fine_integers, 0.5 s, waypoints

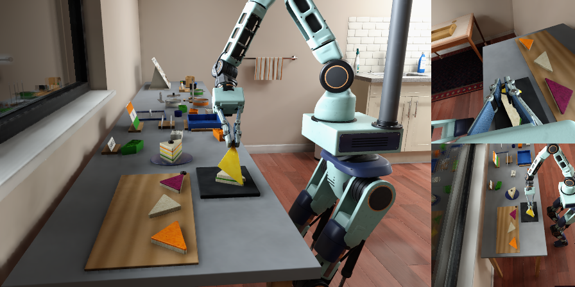R 408 146 989, 5 77 -63, 100 -6 0, 11. Base. Camera 617 1177 1270, -15 -95 -27, -99 15 0
40845,14580,98874,-17490,-16486,-8322,1054,0,0,0

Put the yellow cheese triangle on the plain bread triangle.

40384,7607,94655,-17593,-16514,-8300,1035,-3,1,0
